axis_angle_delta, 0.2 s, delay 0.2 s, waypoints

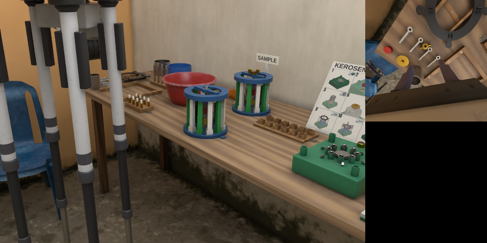R 819 230 160, -2 -2 -100, 37 -93 1, 62. Base. Camera -1099 -748 558, 90 24 -35, 26 -97 0

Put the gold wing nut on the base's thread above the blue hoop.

position: 2.2 0.2 -9.0; rotation: 0.01 -0.04 1.00 11.0
base: 0.0 0.0 0.0
